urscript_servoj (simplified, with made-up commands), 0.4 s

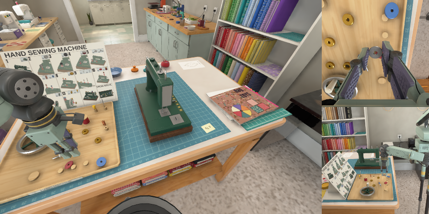R joints -100 109 71 125 64 93 62, 536 187 87, 2 0 -100, -100 3 -2, 25. Torso joints 616. Base. Head -17 43. Camera 235 -25 481, 70 -22 -68, -30 -96 0
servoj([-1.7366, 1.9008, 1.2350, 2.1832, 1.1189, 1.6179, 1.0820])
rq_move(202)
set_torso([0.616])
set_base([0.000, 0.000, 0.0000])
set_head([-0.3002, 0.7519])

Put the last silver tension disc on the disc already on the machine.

servoj([-1.4961, 1.9425, 1.1230, 2.1087, 1.0325, 1.6964, 1.0925])
rq_move(209)
set_torso([0.617])
set_base([0.000, 0.000, 0.0001])
